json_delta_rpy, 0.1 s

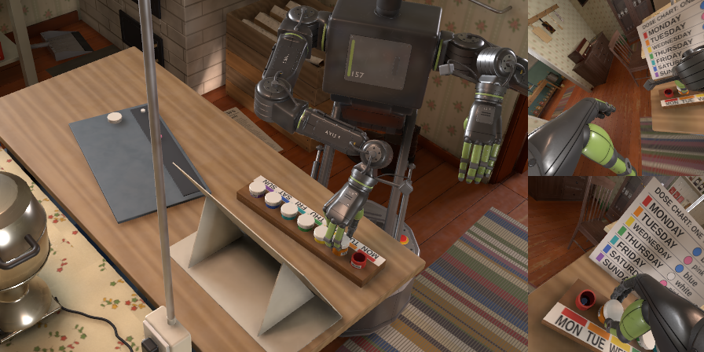R 556 12 71, 0 0 -100, 88 -48 0, 34, tips 15 23 124, 23 71 125, 7 74 125, -10 43 55, -22 42 50. L 437 246 285, 0 0 -100, -100 0 0, 96, tips 15 12 123, 21 -106 124, 4 -106 125, -13 -107 122, -28 -104 102. Base. Camera 1689 77 1262, -72 -17 -67, -26 96 4

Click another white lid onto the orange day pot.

{"right": {"position": {"x": -0.1, "y": 0.7, "z": -0.8}, "grip": 0.20}}
